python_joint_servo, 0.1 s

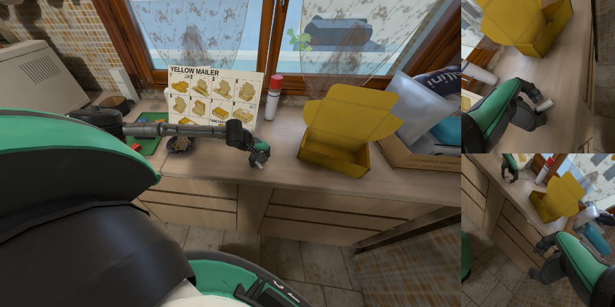R joints 45 116 -56 133 116 -36 -30, 331 -332 150, 0 0 -100, 77 64 0, 34, tips 15 22 125, 24 71 126, 6 71 126, -10 40 67, -22 39 60. L joints 51 63 -71 116 43 -51 40, 459 180 15, 0 0 -100, -93 37 0, 30, tips 15 -24 124, 24 -69 125, 7 -69 125, -10 -40 66, -22 -39 60. Torso joints 343. Base. Head 34 46. Camera 83 45 498, 55 39 -74, 56 -83 -2
right.servo_j([0.777, 2.026, -0.976, 2.315, 2.025, -0.620, -0.528])
right.gripper.move(0.034)
right.move_thumb(0.015, 0.022, 0.125)
right.move_index(0.024, 0.071, 0.126)
right.move_middle(0.006, 0.071, 0.126)
right.move_ring(-0.010, 0.040, 0.067)
right.move_little(-0.022, 0.039, 0.060)
left.servo_j([0.892, 1.102, -1.240, 2.025, 0.751, -0.882, 0.691])
left.gripper.move(0.030)
left.move_thumb(0.015, -0.024, 0.124)
left.move_index(0.024, -0.069, 0.125)
left.move_middle(0.007, -0.069, 0.125)
left.move_ring(-0.010, -0.040, 0.066)
left.move_little(-0.022, -0.039, 0.060)
torso.move(0.343)
base.move(0.000, 0.000, 0.000)
head.move(0.595, 0.805)

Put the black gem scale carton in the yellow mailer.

right.servo_j([0.777, 2.024, -0.975, 2.314, 2.024, -0.621, -0.527])
right.move_ring(-0.010, 0.039, 0.067)
right.move_little(-0.021, 0.039, 0.060)
left.servo_j([0.886, 1.097, -1.236, 2.029, 0.724, -0.900, 0.733])
left.gripper.move(0.019)
left.move_thumb(0.016, -0.032, 0.123)
left.move_index(0.023, -0.066, 0.124)
left.move_middle(0.007, -0.066, 0.124)
left.move_ring(-0.010, -0.040, 0.063)
left.move_little(-0.021, -0.039, 0.058)
